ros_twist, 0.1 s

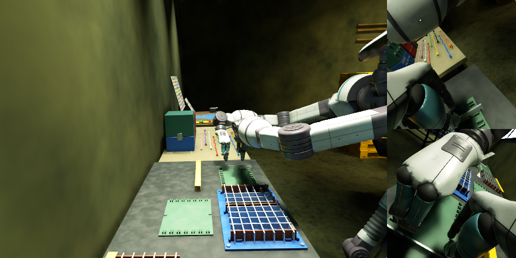R 733 -377 74, 0 8 -100, 1 100 8, 1, tips 21 43 153, 24 74 155, 8 55 93. L 633 -376 75, -1 -7 -100, 1 100 -7, 1, tips 22 -43 153, 24 -74 155, 9 -55 93. Base. Camera 869 1078 558, 3 -98 -20, -100 -3 -4

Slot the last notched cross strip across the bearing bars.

right_twist: {linear: {x: 0.001, y: -0.021, z: -0.103}, angular: {x: 0.00, y: 0.00, z: 0.00}}
right_gripper: {position: 0.001}
right_thumb: {thumb_x: 0.000, thumb_y: 0.000, thumb_z: 0.000}
right_index: {index_x: 0.000, index_y: 0.000, index_z: 0.000}
right_middle: {middle_x: 0.000, middle_y: 0.000, middle_z: 0.000}
left_twist: {linear: {x: 0.001, y: -0.009, z: -0.108}, angular: {x: 0.00, y: 0.00, z: 0.00}}
left_gripper: {position: 0.001}
left_thumb: {thumb_x: 0.000, thumb_y: 0.000, thumb_z: 0.000}
left_index: {index_x: 0.000, index_y: 0.000, index_z: 0.000}
left_middle: {middle_x: 0.000, middle_y: 0.000, middle_z: 0.000}
cmd_vel: {linear: {x: 0.000, y: 0.000}, angular: {z: 0.00}}
